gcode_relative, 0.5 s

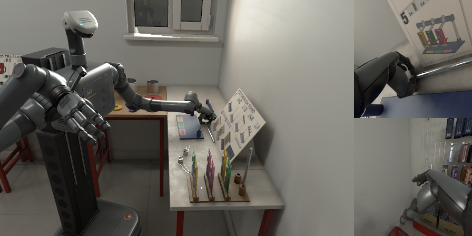R 393 -375 442, 75 11 -65, 45 -80 39, 96, tips 17 -13 122, 29 106 123, 6 107 125, -18 107 121. L 531 528 2, 3 4 -100, -74 -67 -5, 0, tips 17 -34 107, 25 -56 109, 6 -45 64, -14 -42 56. Base. Camera 727 -860 772, -24 85 -47, 96 29 3

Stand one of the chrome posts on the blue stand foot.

T2 G91 G1 X-17.2 Y43.8 Z-0.5 A-0.4 B-0.5 C0.0 S0.1
